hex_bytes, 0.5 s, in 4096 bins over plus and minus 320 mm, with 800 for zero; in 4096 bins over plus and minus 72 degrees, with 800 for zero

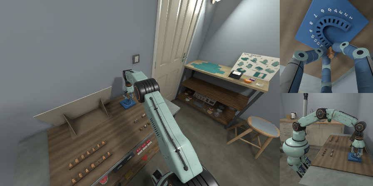R -98 588 682, -2 100 4, -69 -4 72, 10, tips 0 -7 146, 20 11 147, -8 5 147. Base. Camera 650, 0 61 79, 100 0 0

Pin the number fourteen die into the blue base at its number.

8027FE832800800800F55800800800800800800800800800800800800
